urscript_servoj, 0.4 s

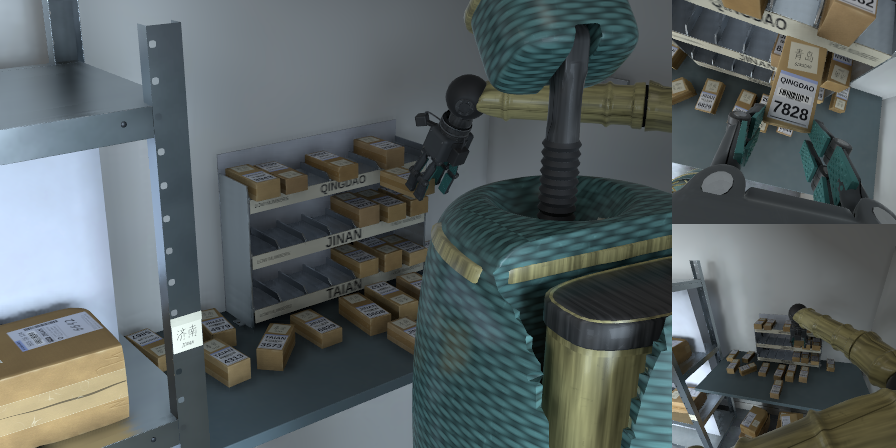R joints 114 57 73 106 -94 -68 40, 818 -290 305, 45 9 -89, 19 -98 0, 57. Torso joints 642. Base. Camera -758 665 910, 85 -40 -35, -43 -90 -1
servoj([1.9816, 0.9930, 1.2781, 1.8521, -1.6458, -1.1826, 0.6947])
rq_move(125)
set_torso([0.642])
set_base([0.000, 0.000, 0.0000])

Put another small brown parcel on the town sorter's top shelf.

servoj([2.0108, 0.9472, 1.3148, 1.8486, -1.6176, -1.2377, 0.7385])
rq_move(147)
set_base([0.000, 0.000, 0.0005])
